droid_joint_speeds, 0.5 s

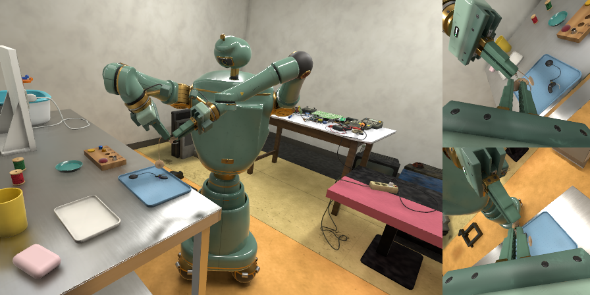R joints 128 39 -111 68 -79 127 -121, 524 -225 179, -39 45 -80, 91 34 -25, 4. L joints 142 -1 -119 104 -149 29 41, 506 -190 172, 51 -72 -47, -68 0 -74, 12. Torso joints 241. Camera 1275 -68 445, -93 3 -37, 0 100 7

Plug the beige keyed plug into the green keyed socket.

[-0.02, 0.04, 0.04, 0.08, 0.04, -0.09, 0.08, 1.00, 0.00, 0.00, 0.00, 0.00, 0.00, 0.00, 0.00, 1.00, 0.000]
